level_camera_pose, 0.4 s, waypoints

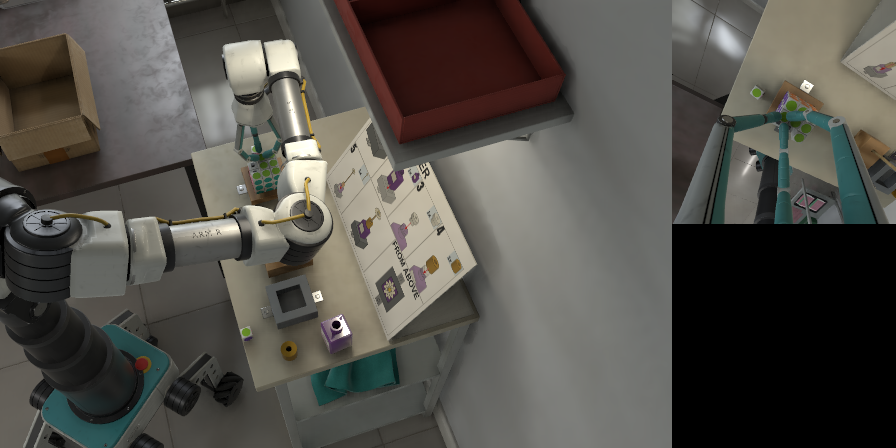R -181 1298 904, 0 100 0, 31 0 -95, 9, tips 0 -11 199, 9 5 200, -10 6 199. Camera 1389, -1 87 49, 100 1 0
R455825476500600500531500405009t500500500i500500500m500500500

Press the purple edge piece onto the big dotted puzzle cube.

R455826476500600500531500405000t500508500i493496500m507497500
